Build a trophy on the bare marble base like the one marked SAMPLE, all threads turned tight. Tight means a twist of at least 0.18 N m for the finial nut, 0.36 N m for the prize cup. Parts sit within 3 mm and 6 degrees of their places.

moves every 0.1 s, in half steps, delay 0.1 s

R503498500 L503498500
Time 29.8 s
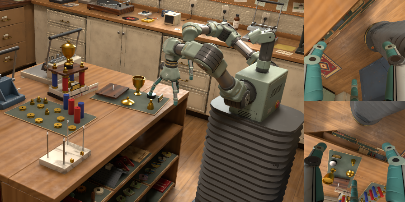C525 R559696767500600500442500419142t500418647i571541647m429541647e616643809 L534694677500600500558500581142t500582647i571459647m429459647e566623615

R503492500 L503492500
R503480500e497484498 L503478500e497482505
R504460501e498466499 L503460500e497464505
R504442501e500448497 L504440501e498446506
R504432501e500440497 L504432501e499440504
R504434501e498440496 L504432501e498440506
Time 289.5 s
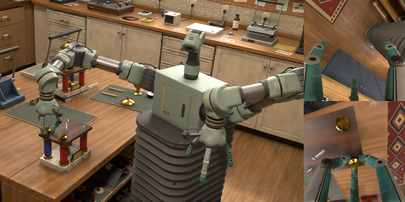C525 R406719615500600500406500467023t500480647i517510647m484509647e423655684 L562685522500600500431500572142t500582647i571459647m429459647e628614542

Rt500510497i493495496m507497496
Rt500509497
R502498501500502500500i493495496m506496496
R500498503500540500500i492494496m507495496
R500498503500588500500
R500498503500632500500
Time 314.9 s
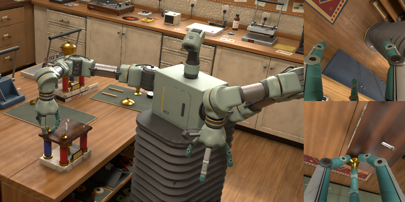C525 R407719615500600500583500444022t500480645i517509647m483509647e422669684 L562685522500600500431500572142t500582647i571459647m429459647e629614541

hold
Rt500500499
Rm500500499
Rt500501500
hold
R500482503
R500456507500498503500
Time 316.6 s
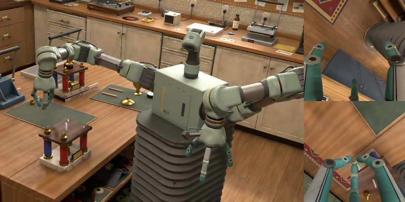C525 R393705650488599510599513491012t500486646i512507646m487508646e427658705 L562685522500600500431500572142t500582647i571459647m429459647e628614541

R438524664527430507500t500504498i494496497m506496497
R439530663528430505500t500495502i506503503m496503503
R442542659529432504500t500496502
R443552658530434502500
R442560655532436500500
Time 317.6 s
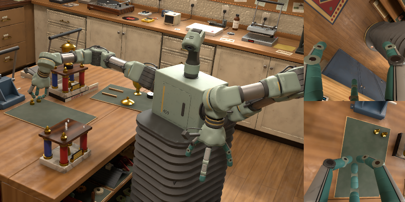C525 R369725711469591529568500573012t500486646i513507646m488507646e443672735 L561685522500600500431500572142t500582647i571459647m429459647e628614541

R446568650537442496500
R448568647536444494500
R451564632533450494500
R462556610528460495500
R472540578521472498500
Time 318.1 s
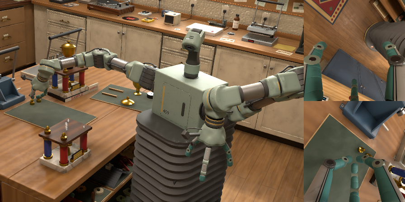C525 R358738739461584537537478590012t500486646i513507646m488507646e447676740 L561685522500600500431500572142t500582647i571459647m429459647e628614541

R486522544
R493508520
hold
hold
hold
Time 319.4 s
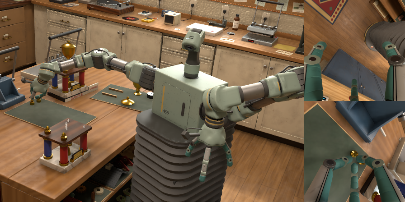C525 R355742747458582539529472591012t500486646i513507646m488507646e447676739 L561685522500600500431500572142t500582647i571459647m429459647e628614541

hold
hold
R488498514
R473500528
R457500543
R448502549500500500500
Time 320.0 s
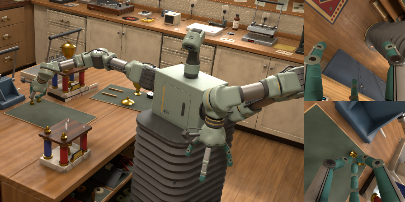C525 R354743748458582538528472592012t500486646i513507646m488507646e446676738 L562685522500600500431500572142t500582647i571459647m429459647e628613541

R449510548
R457518541
R472530526
R486538512
R497544505
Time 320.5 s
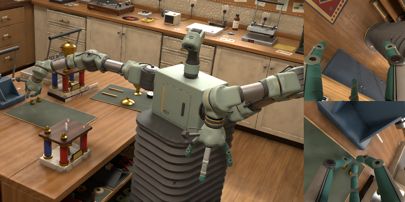C525 R345746757458583538528471592012t500486646i513507646m488507646e436676726 L561685522500600500431500572142t500582647i571459647m429459647e628614541

R503542500
R504530501
R507516497
R519504487495500497500
R532498471491500491500
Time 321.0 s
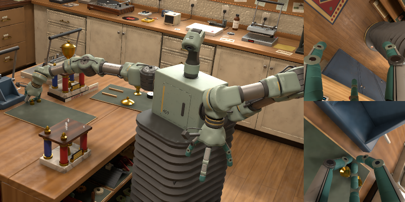C525 R344754757458582538528471592012t500486646i513507646m488507646e434681722 L561685522500600500431500572142t500582647i571459647m429459647e628614541

R546496462489500488500
R554496455488500486500
R555496453488500486500
R556496451488500486500
R556496451486500485500t500499501
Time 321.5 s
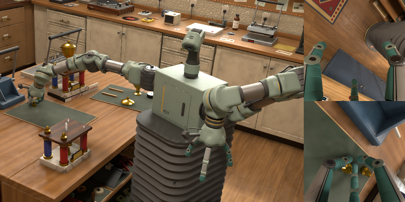C525 R352754750464587533526476593012t500486646i513507646m488507646e439677730 L562685522500600500431500572142t500582647i571459647m429459647e628614541

R556496451486500485500
R555498453486500485500
R550494457488500486500t500498501
R535478471487500484500
R519460487484500481500t500493501i504502500m496502500
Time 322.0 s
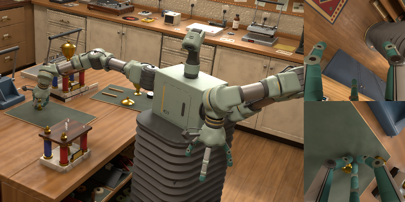C525 R362754741472593525524482595012t500487646i513507646m488507646e444676736 L561685522500600500431500572142t500582647i571459647m429459647e628613541

R508444496482500477500t500487500i511507500m489506500
R506438495477500474500i510506500
R512448489475500473500
R519464484474500472500
R523478482477500474500
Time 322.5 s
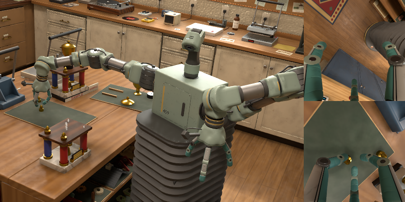C525 R365746739486598513522490597036t500473647i522513646m478513646e442675734 L561685522500600500431500572142t500582647i571459647m429459647e628613541

R522486483479500478500
R516490487
hold
hold
R504496498
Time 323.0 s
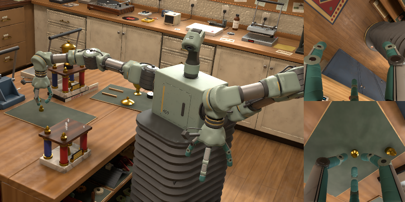C525 R368744735500600500521500598038t500472647i523513646m477513646e438674729 L561685522500600500431500572142t500582647i571459647m429459647e628614541

hold
hold
R500512503
R499528504
R499542504
R499546502500500500500t500505499i497498500m503498500
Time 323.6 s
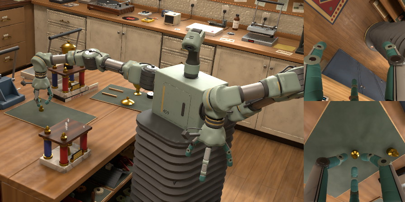C525 R368746735500600500521500598038t500472647i523513646m477513646e437674728 L561685522500600500431500572142t500582647i571459647m429459647e628614541

R502546501t500506499i496498500
R503542500t500505500i496498500m503498500
R503530500t500504500i496498500m504498500
Rt500504500i496498500m504498500
Rt500505500i496498500m504498500
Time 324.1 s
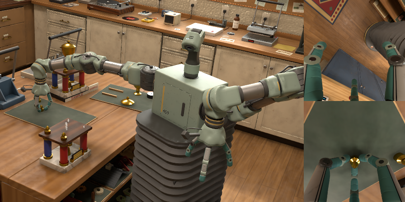C525 R368755736500600500522500598026t500479646i518511647m481511646e435678724 L561685522500600500431500572142t500582647i571459647m429459647e628614541

Rt500504500i496498500m504498500
Rt500501500i499499500m500499500
Rt500503498i495497497m505497497
R504496498500498500500t500507496i490494495m509494495
R511476488500492500500t500509496i488493494m512493494
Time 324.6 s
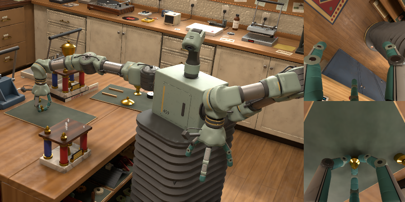C525 R367755736500600500522500598021t500482646i516510646m484510646e435678724 L562685522500600500431500572142t500582647i571459647m429459647e628614541

R522452476500480500500t500509496
R541424453498462499500
R556404431500444500500
R569396412500430500500
R577394400500420503500
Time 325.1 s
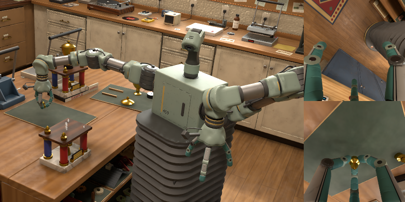C525 R373745728501600500501500600020t500482646i515509646m484509646e441674733 L562685522500600500431500572142t500582647i571459647m429459647e628614541

R583396392499414502500
R585398389500410500500
R588398388500410500500
R588400388501410498500
R588400388501410498500
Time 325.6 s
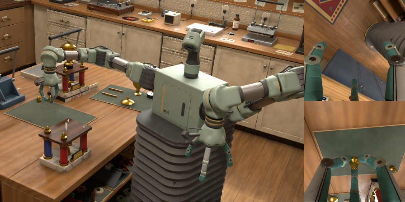C525 R388726707499600500447500585020t500482646i515509646m484509646e449675742 L561685522500600500431500572142t500582647i571459647m429459647e628613541

R591404385500408497500
R591414381500404497500
R596428377500400497500
R600450372501396498500
R602470369500394500500
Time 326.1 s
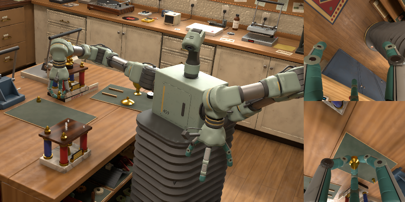C525 R405709685499600500407500537020t500482646i515509646m484509646e446672739 L561685522500600500431500572142t500582647i571459647m429459647e628613541

R604484366500392500500e452470439 Le500500500
R604492366500392497500e449462427
R604494366500392497500
R606498367500392497500i490493495m510493495
R604502370498394499500
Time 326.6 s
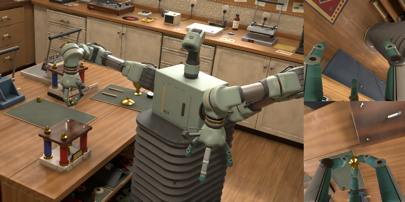C525 R424706659499600500406500467020t500482646i515509646m484509646e437666727 L562685522500600500431500572142t500582647i571459647m429459647e628613541

R600508375498398499500
R585512393498414499500
R567516415500430497500
R544514445500456497500
hold
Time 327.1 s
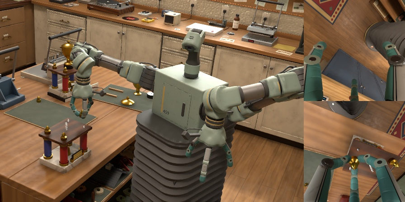C525 R440709637500600501441500419020t500482646i515509646m484509646e427660707 L562685521500600500431500572142t500582647i571459647m429459647e628613541

hold
hold
hold
hold
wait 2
R500498503
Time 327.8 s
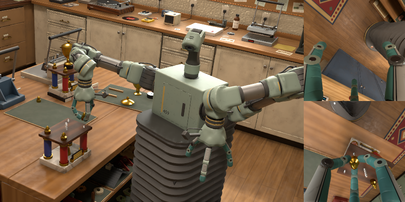C525 R442710635500600500446500416020t500482646i515509646m484509646e426660702 L562685522500600500431500572142t500582647i571459647m429459647e628613541

hold
hold
R500508503499508502500
R500520503499514502500
R501530506500520500500
R501536506500522500500
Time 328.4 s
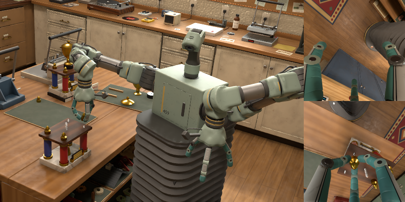C525 R442711635500600500444500417020t500482646i515509646m484509646e426661703 L562685522500600500431500572142t500582647i571459647m429459647e628613541

R500536503500518500500
R500532503
R502522501
hold
hold
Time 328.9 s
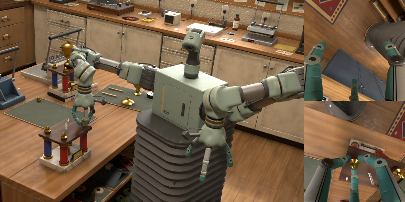C525 R442717635500600500436500423019t500482646i515509646m484509646e426664703 L562685522500600500431500572142t500582647i571459647m429459647e628613541

Ri492492495m509493495
hold
hold
R499502504500500500500
R499500504i493494497
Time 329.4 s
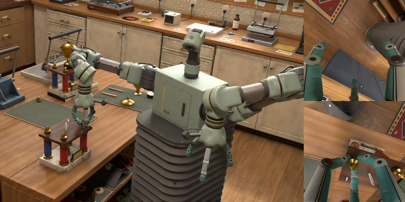C525 R442717635500600500435500424019t500482646i515508645m484508645e426664703 L562685522500600500431500572142t500582647i571459647m429459647e628613541

R498498503
R497500500
R498500499
R501500498
R504500498
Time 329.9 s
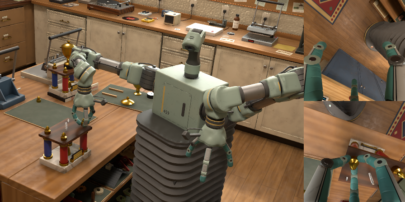C525 R442717635500600500435500424020t500481646i515508645m485508645e426664703 L562685522500600500431500572142t500582647i571459647m429459647e628613541

R506500499
R506500502
Rt500511495i491493495m508493496
R505496506
R503496507
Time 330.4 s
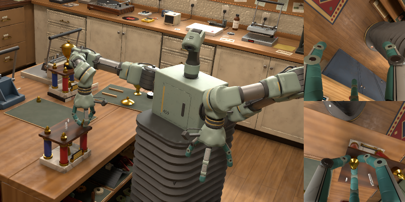C525 R442718635500600500435500424020t500482646i516508646m485509645e426664703 L561685521500600500431500572142t500582647i571459647m429459647e628613541

R501496508
R500498507
R498498506
R497498505
R496498502
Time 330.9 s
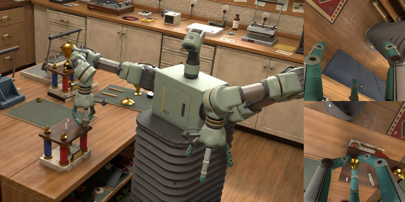C525 R442718635500600500436500424020t500483646i516509646m485510646e426664704 L562685521500600500431500572142t500582647i571459647m429459647e628613541

R497498500
R499500502m507491496
R503502502
hold
hold
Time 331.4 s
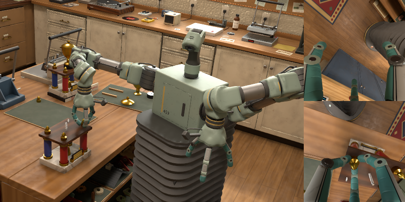C525 R442718635500600500435500424020t500482646i516509646m485509646e426664704 L562685522500600500431500572142t500582647i571459647m429459647e628614541

hold
hold
R500502503t500508496i492493496m507492495
R500504503500508500500i493494497m506492496
R500504503500550500500t500507497i494494497m505492497
R500502503500598500500m504493497
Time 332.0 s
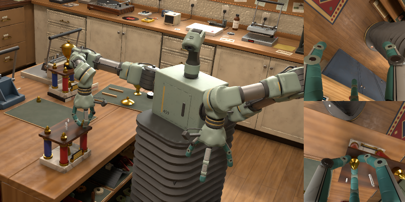C525 R442719635500600500434500425020t500482646i516509646m485509646e426665703 L562685522500600500431500572142t500582647i571459647m429459647e628613541

R502500504500638500500
R502500504500658500500i493495496
R500500503500664500500m505497498
R500500500500668500500m504499498
R499498502500668500500t500506498m504500499
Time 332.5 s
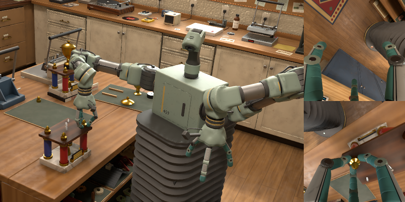C525 R442719635500600500400500505020t500483646i518508646m484505645e425668703 L562685522500600500431500572142t500582647i571459647m429459647e628613541

R499498502500670500500i491497497
R499500502499668502500m504500499
R499500502499670502500
R498500503499668502500i491497496m505501498
R498500503500670500500
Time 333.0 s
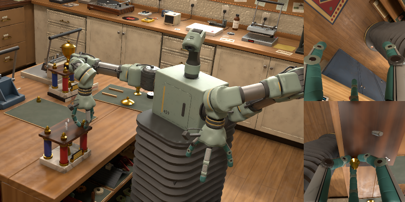C525 R442719635500600500461500592020t500482646i518508646m484506645e425672702 L562685521500600500431500572142t500582647i571459647m429459647e628613541

R498500503500668500500
R499500504500670500500i492497497m506502499
R499500504500668500500
R501500506500668500500
R501500506500668500500m508500497
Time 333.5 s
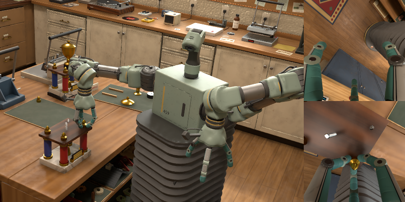C525 R442719635500600500565500576020t500483646i517508646m483508646e425677701 L562685521500600500431500572142t500582647i571459647m429459647e628613541

R501500506500670500500
R501500506500670500500
R503498507500668500500
R504498505500668500500
R505500503498668499500
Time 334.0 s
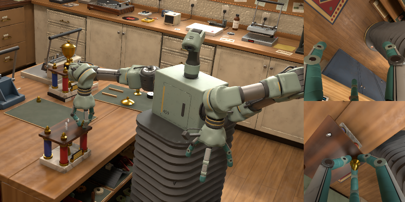C525 R442719635499600500597501474020t500483646i516507646m484511646e425682699 L562685522500600500431500572142t500582647i571459647m429459647e628614541

R503500502498664499500i493500497m507495497
R502500501498660499500t500504498i492501498m506493497e502524487
R502498501501656498500i492502498
R500498500501654498500i493500498e500514490
R500496500500594500500t500502499i496500499m503497499e498494499
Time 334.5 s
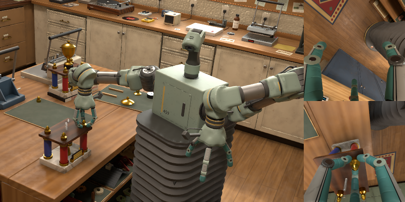C525 R442719635500600500524500403019t500484646i516507646m484512646e425688698 L562685522500600500431500572142t500582647i571459647m429459647e628614541

R499494502500502500500t500499500i500499500m500501500e498460510
R499492502499416502500t500499500i501501500m499501500e497442518
R499492502500364500500t500498500i502502499m497502500e498438520
R502494501500342500500t500497500i503502499m496502500e498454516
R502496501500334500500t500497500
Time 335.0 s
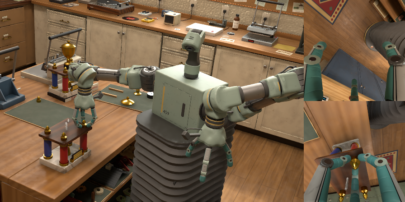C525 R442718635500600500539500408025t500482646i519508646m482513646e425682699 L562685522500600500431500572142t500582647i571459647m429459647e628614541

R502498501500332500500m499500500
R502498501500332500500t500497500i501502500
R502498501500332500500t500497500m500499500
R502498501500332500500i500502501m499499500
R502498501500334500500m499499500
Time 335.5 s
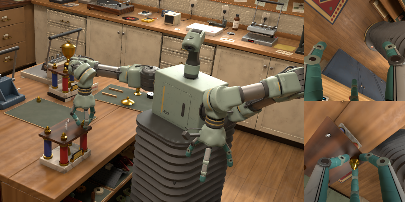C525 R442718635500600500598500483031t500477646i521510646m480514646e425676701 L562685522500600500431500572142t500582647i571459647m429459647e628614541

R502498501500336500500m499499500
R500498503500336500500i500501500
R500496503500336500500t500499501
R500496503500334500500
R502498501500332500500
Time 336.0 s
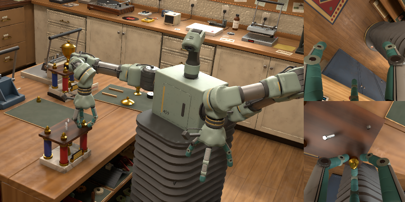C525 R442718635500600500551500586033t500476647i521512647m479512646e425671702 L562685522500600500431500572142t500582647i571459647m429459647e628614541

R502498501500332500500
R502498501500332500500
R502498501500332500500
R502498501500332500500
R502498501500332500500
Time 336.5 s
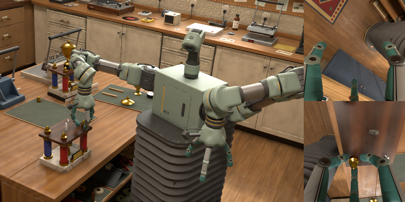C525 R442718635500600500446500584033t500475647i521512647m479512646e425667703 L562685522500600500431500572142t500582647i571459647m429459647e628614541

R502500501500332500500
R500502503500332500500
R502504501500332500500
R502502501500332500500t500506500i496498500m504498500
R502500501500332500500
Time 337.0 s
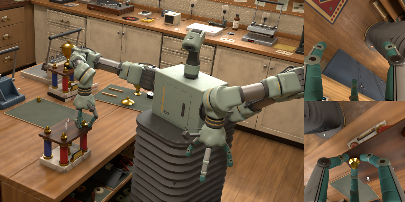C525 R442719635500600500401500489033t500475647i521512647m479512646e426664703 L562685522500600500431500572142t500582647i571459647m429459647e628614541

R502500501500358500500t500506500i496498500m504497500
R500500503500404500500t500506500i496497500m504497500
Rt500501500i500499500m504497500
Rm504498500
R499500502t500504498i495497498m504498498
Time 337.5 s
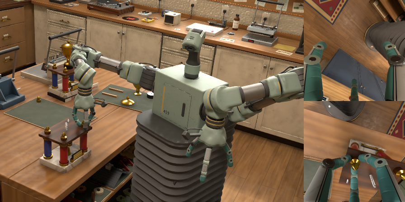C525 R442719635500600500434500424022t500482647i518510647m484509647e426662704 L562685522500600500431500572142t500582647i571459647m429459647e628614541

Rt500509497i490495496m507496496
Rt500509496i489495495m507496496
R502500501500528500500
R502498501500574500500
R502498501500620500500i491495496m507496496
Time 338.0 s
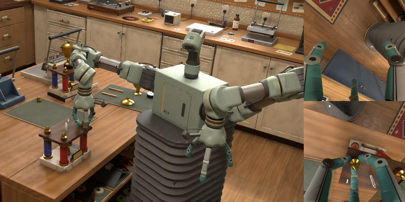C525 R442719635500600500431500427020t500483647i517510647m485509646e426662704 L562685522500600500431500572142t500582647i571459647m429459647e628614541

R502498501500650500500
R502498501499662502500
R502498501499668502500
R502498501499668502500
R500498500500668500500
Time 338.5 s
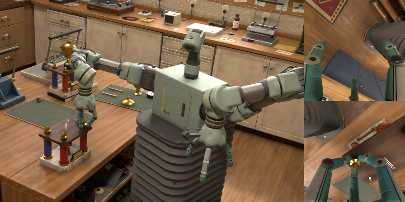C525 R442719635500600500401500517020t500483647i518509647m485509646e426665703 L562685522500600500431500572142t500582647i571459647m429459647e628614541

R500498500500668500500
R500498500500670500500t500508497i490497496e496516495
R500498500500670500500
R500498500500670500500
R499498502500668500500
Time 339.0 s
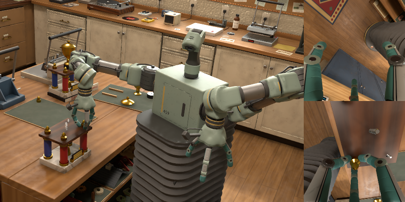C525 R442719635500600500471500596020t500483647i517509647m485509646e425669702 L562685521500600500431500572142t500582647i571459647m429459647e628613541

R499498502500668500500
R499498502500668500500
R500498503500670500500
R500498503500670500500
R500498503500670500500i490497496m508494496
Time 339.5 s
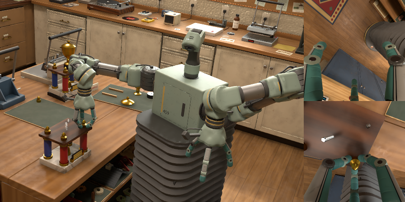C525 R442719634500600500574500568020t500484647i517509646m484510646e425673701 L562685522500600500431500572142t500582647i571459647m429459647e628614541

R500498503500668500500
R500498503500668500500
R500498503500668500500
R500498503498668499500
R502498501498668499500
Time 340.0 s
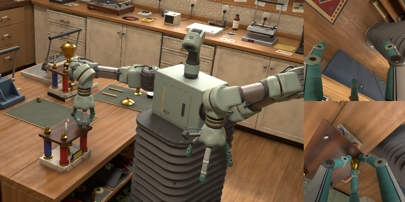C525 R441719635500600500593500464020t500484647i517509646m484510646e425678700 L562685522500600500431500572142t500582647i571459647m429459647e628614541

R502498501498668499500
R502498501500668500500
R502498501500670500500t500506497i489498496m507493496
R502496501500616500500t500503499i494499498m504496498
R500492500500522500500t500501500i499500500m500501500e498494499
